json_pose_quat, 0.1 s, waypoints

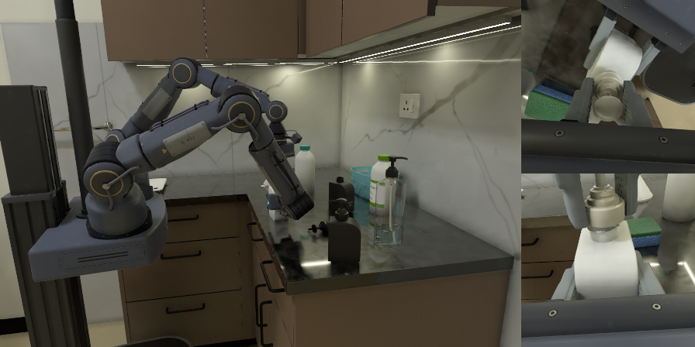R 542 -15 67, 7 97 -21, 100 -7 0, 48. L 543 -13 132, -1 0 -100, -94 -34 0, 32. Base. Camera 182 -1076 411, 27 94 -22, 96 -28 -3
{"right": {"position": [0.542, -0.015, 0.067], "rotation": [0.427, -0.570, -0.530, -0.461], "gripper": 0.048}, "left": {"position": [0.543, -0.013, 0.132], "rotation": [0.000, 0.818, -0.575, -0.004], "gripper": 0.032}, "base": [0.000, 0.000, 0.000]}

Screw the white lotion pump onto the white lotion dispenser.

{"right": {"position": [0.542, -0.015, 0.068], "rotation": [0.424, -0.568, -0.533, -0.462], "gripper": 0.042}, "left": {"position": [0.543, -0.014, 0.126], "rotation": [0.001, 0.816, -0.578, -0.004], "gripper": 0.000}}
